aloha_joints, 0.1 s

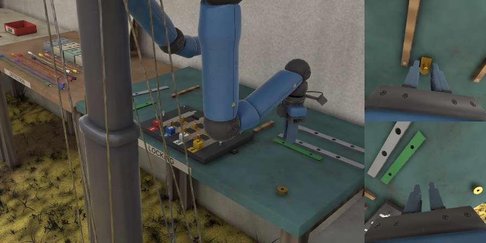R joints 4 -4 115 0 -111 -150, 401 -239 91, 0 0 -100, -56 -83 0, 21. L joints 5 35 49 0 -85 0, 628 262 34, -1 0 -100, -8 100 0, 28. Torso joints 787. Base. Camera -710 -920 769, 61 65 -44, 73 -68 0
[0.084, 0.613, 0.862, -0.002, -1.480, -0.004, 0.30, 0.072, -0.068, 2.001, -0.001, -1.937, -2.617, 0.23, 0.787, 0.000, 0.000, 0.000]

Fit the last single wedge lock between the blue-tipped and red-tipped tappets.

[0.084, 0.620, 0.827, -0.002, -1.452, -0.003, 0.00, 0.072, -0.069, 2.001, -0.001, -1.937, -2.618, 0.23, 0.787, 0.000, 0.000, 0.000]
